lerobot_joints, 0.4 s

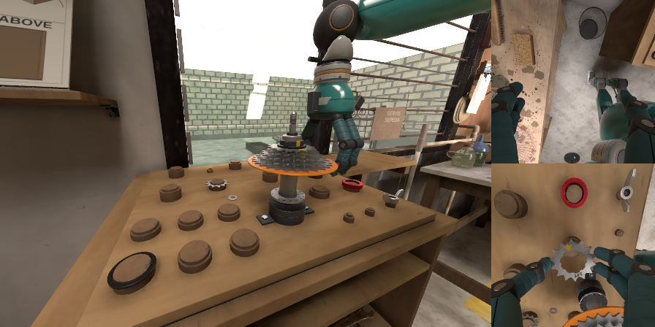R joints 90 102 -68 125 100 -80 -128, 389 -349 87, -4 0 -100, -99 12 4, 54, tips 0 -36 145, 12 35 147, -12 35 147. L joints 59 137 -7 111 -39 102 -63, 301 367 361, 0 0 -100, 0 -100 0, 126, tips 0 75 145, 12 -74 147, -12 -74 147. Torso joints 404. Base. Head -30 16. Camera 180 -47 179, 83 -48 -27, -50 -87 0
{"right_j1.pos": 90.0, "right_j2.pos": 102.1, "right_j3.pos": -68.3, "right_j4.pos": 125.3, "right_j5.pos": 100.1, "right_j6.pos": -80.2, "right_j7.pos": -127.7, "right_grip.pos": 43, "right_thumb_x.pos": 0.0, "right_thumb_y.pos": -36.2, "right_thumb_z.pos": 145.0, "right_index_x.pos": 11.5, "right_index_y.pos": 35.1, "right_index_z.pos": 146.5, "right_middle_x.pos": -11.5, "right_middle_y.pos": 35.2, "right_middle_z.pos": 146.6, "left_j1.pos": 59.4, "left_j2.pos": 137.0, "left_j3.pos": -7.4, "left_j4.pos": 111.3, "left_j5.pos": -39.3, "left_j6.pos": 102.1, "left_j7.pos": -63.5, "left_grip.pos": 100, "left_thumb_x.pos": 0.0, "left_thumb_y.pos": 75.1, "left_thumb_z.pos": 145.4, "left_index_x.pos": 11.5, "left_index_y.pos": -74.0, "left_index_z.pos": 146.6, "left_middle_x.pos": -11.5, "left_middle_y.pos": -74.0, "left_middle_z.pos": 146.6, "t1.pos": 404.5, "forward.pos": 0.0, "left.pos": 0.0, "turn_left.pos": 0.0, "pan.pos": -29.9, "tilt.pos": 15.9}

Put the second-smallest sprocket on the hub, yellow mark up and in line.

{"right_j1.pos": 98.9, "right_j2.pos": 103.2, "right_j3.pos": -60.3, "right_j4.pos": 119.3, "right_j5.pos": 112.5, "right_j6.pos": -95.1, "right_j7.pos": -93.0, "right_grip.pos": 31, "right_thumb_x.pos": 0.0, "right_thumb_y.pos": -32.9, "right_thumb_z.pos": 144.5, "right_index_x.pos": 11.5, "right_index_y.pos": 32.3, "right_index_z.pos": 146.3, "right_middle_x.pos": -11.5, "right_middle_y.pos": 32.4, "right_middle_z.pos": 146.4, "left_j1.pos": 59.3, "left_j2.pos": 137.0, "left_j3.pos": -7.3, "left_j4.pos": 111.3, "left_j5.pos": -39.3, "left_j6.pos": 102.1, "left_j7.pos": -63.5, "left_grip.pos": 100, "left_thumb_x.pos": 0.0, "left_thumb_y.pos": 75.1, "left_thumb_z.pos": 145.4, "left_index_x.pos": 11.5, "left_index_y.pos": -74.0, "left_index_z.pos": 146.6, "left_middle_x.pos": -11.5, "left_middle_y.pos": -74.0, "left_middle_z.pos": 146.6, "t1.pos": 404.5, "forward.pos": -0.1, "left.pos": 0.0, "turn_left.pos": 0.0, "pan.pos": -29.9, "tilt.pos": 15.9}
